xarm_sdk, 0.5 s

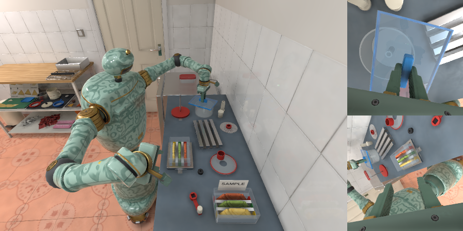R 483 -348 307, -3 71 -71, 0 -71 -71, 46. L 472 357 141, 1 0 -100, -17 -98 0, 15. Base. Camera 701 -686 790, -33 74 -59, 92 38 -4
right.set_servo_cartesian([482.7, -348.2, 306.9, -134.9, 1.0, 1.1])
right.set_gripper_position(357)
left.set_servo_cartesian([472.0, 357.4, 140.9, -179.9, -0.4, -9.9])
left.set_gripper_position(115)
base.move(0.0, 0.0, 0.0)

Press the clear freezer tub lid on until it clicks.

right.set_servo_cartesian([483.0, -348.4, 306.7, -134.9, 1.0, 1.1])
left.set_servo_cartesian([469.0, 203.2, 141.4, -180.0, -0.2, -30.4])
left.set_gripper_position(3)
base.move(0.0, -0.2, 0.0)
